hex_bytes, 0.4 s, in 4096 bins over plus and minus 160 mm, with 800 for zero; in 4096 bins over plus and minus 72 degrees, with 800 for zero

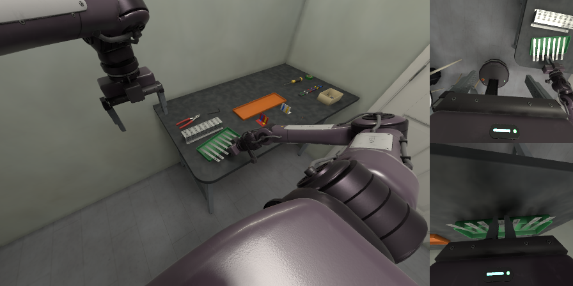R 79 654 515, -39 82 42, -73 0 -69, 12. L -197 282 335, 0 100 0, 82 0 58, 110. Camera 680, 0 76 65, 100 0 0

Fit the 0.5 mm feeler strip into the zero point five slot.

76280472E7FE7F87F0FF9800800800800800800000
